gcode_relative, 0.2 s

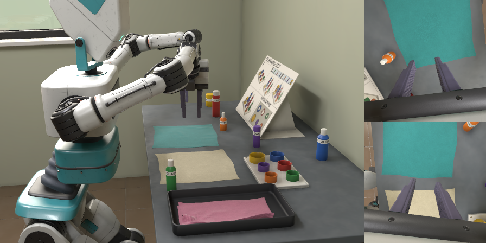R 401 175 142, 2 24 -97, 100 -7 0, 45. L 416 388 142, 0 0 -100, -100 7 0, 45. Base. Camera 357 -1446 654, 0 95 -32, 100 -1 -2

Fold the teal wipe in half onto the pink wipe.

T1 G91 G1 X0.4 Y-1.1 Z-0.1
T2 G91 G1 X0.8 Y-0.2 Z-0.1
M100 (base) 0.0 0.0 3.6
